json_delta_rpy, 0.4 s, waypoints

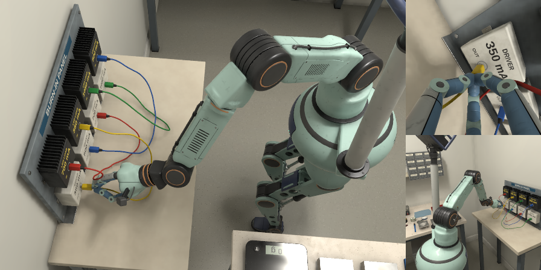R 581 436 85, 86 23 -45, 44 -77 45, 0, tips 0 -4 145, 4 4 145, -6 4 146. Base. Camera 235 813 1147, 9 -50 -86, -97 -23 4

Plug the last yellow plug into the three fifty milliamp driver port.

{"arm": {"position": {"x": 8.1, "y": 2.1, "z": -0.4}, "rotation": {"roll": 3.4, "pitch": -13.5, "yaw": -4.1}, "grip": 0.42, "thumb": {"thumb_x": 0.0, "thumb_y": 35.7, "thumb_z": -32.6}, "index": {"index_x": -39.7, "index_y": -24.0, "index_z": -50.7}, "middle": {"middle_x": 41.8, "middle_y": -24.7, "middle_z": -52.7}}, "base": {"forward": -0.1, "left": 0.0, "turn_left": 0.0}}
